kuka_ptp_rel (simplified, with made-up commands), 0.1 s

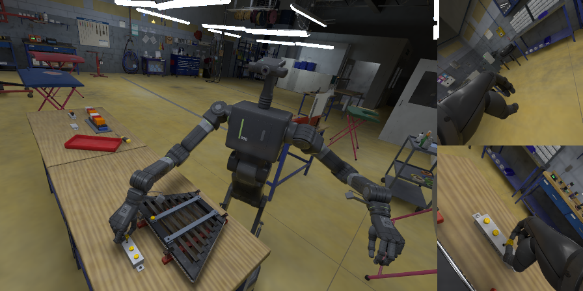R joints 44 19 -25 63 24 -63 10, 641 -244 896, 0 0 -100, 100 5 0, 4, tips 18 33 106, 18 60 108, 6 44 63, -10 41 57, -22 42 51. L joints -42 47 54 118 57 -48 8, 333 565 1042, 36 9 -93, -90 -24 -37, 23, tips 16 -28 125, 24 -65 126, 6 -65 125, -10 -40 66, -22 -39 60. Torso joints 392. Base. Camera 1014 218 1587, -84 -35 -43, -44 88 15

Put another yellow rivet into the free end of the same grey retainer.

R: PTP_REL {A1 -1.15, A2 1.19, A3 0.38, A4 4.18, A5 0.81, A6 -1.39, A7 -0.25}
R: GRIP(0.0)
R: SET_ring({ring_x -0.7, ring_y 1.2, ring_z -1.0})
L: GRIP(22.7)
